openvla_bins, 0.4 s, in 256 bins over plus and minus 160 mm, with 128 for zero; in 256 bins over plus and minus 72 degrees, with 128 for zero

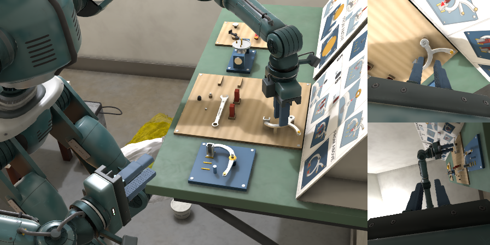R -66 82 927, 64 -53 55, 8 76 64, 25. L 235 -13 1252, 8 78 62, 23 60 -77, 23. Base. Camera 1641, -8 -77 -64

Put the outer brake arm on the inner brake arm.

128 128 128 128 128 128 59 129 136 135 128 128 128 54 128 128 128
